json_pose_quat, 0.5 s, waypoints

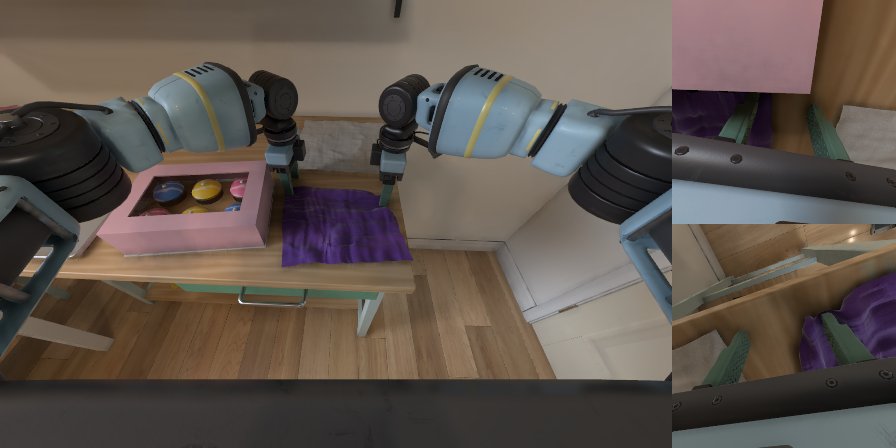R 617 -120 16, 0 0 -100, -99 14 0, 80. L 644 114 14, -1 -1 -100, 99 -12 -1, 54. Base. Head 0 52. Camera 203 0 403, 62 0 -79, 0 -100 0
{"right": {"position": [0.617, -0.120, 0.016], "rotation": [0.001, -0.656, 0.755, 0.002], "gripper": 0.080}, "left": {"position": [0.644, 0.114, 0.014], "rotation": [0.002, 0.749, 0.663, -0.009], "gripper": 0.054}, "base": [0.000, 0.000, 0.000], "head": [0.000, 0.908]}

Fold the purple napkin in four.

{"right": {"position": [0.623, -0.121, 0.016], "rotation": [0.001, -0.656, 0.755, 0.000]}, "left": {"position": [0.648, 0.114, 0.015], "rotation": [0.002, 0.746, 0.666, -0.006]}, "head": [-0.001, 0.908]}
